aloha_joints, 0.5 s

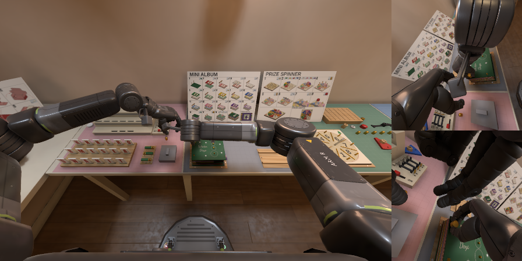R joints 75 14 -92 98 37 -92 100, 476 10 77, -1 1 -100, 97 -25 -1, 10, tips 14 33 124, 24 58 126, 6 59 125, -10 42 56, -22 42 51. L joints 86 48 -87 107 88 -53 -2, 464 108 172, -1 0 -100, -50 87 0, 28, tips 15 -25 125, 24 -68 125, 6 -68 126, -10 -40 66, -21 -39 59. Torso joints 312. Base. Head 0 47. Camera 84 1 601, 66 0 -75, 0 -100 0
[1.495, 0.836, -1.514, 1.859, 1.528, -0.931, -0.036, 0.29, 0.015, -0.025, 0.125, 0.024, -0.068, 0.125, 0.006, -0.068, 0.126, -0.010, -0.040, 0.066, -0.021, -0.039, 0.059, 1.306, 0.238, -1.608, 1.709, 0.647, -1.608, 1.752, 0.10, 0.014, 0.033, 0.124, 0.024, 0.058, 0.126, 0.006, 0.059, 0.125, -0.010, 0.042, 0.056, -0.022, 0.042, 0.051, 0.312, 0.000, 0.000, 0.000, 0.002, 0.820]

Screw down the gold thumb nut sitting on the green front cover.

[1.496, 0.837, -1.514, 1.860, 1.528, -0.931, -0.034, 0.29, 0.015, -0.025, 0.125, 0.024, -0.068, 0.125, 0.006, -0.068, 0.126, -0.010, -0.041, 0.066, -0.021, -0.039, 0.059, 1.291, 0.185, -1.585, 1.654, 0.653, -1.723, 1.855, 0.00, 0.018, 0.051, 0.118, 0.022, 0.050, 0.123, 0.006, 0.054, 0.122, -0.010, 0.042, 0.056, -0.022, 0.042, 0.051, 0.312, 0.000, 0.000, 0.000, 0.001, 0.819]
